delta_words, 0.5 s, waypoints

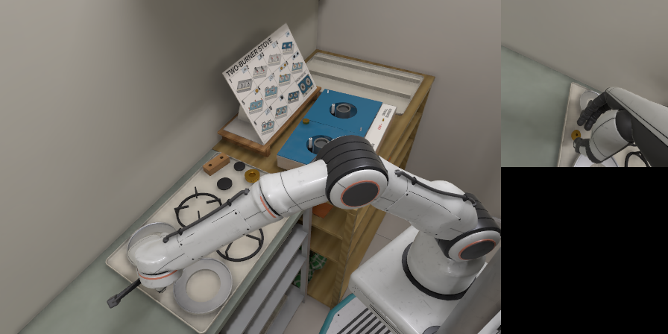R -329 890 471, 0 100 0, -58 0 82, 26, tips 21 43 177, 33 90 178, 9 90 178, -14 57 94, -30 55 85. Base. Camera 942, -6 71 70, 100 8 0

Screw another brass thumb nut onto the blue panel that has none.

R right 1 down 26 close 1t500500500i500500500m500500500r500500500l500501499 B500500500
